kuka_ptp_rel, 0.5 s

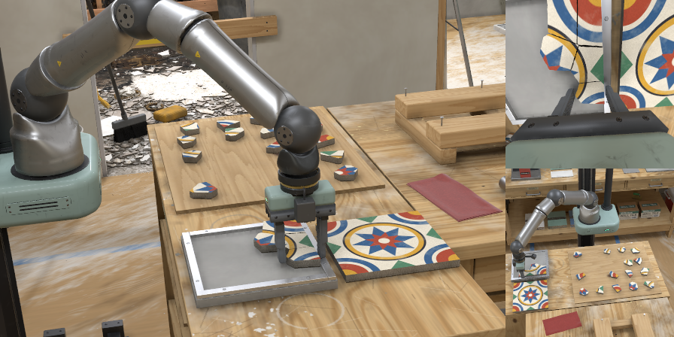R joints 47 53 -1 70 1 57 -138, 477 -479 39, 0 0 -100, 100 0 0, 59. Torso joints 536. Base. Camera 200 -1729 723, 15 91 -38, 98 -18 -5

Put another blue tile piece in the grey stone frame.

PTP_REL {A1 -2.41, A2 -4.25, A3 0.19, A4 3.73, A5 -0.25, A6 0.50, A7 2.61}
GRIP(63.3)
